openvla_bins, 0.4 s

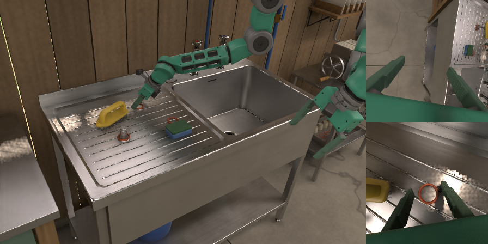R -209 -83 1464, -58 57 58, 28 -53 80, 63. L 333 42 879, -45 65 61, -37 -76 54, 104. Base. Camera 800, 6 -82 -57

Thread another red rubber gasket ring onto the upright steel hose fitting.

128 132 131 128 128 128 94 128 128 128 128 128 128 255 128 128 128
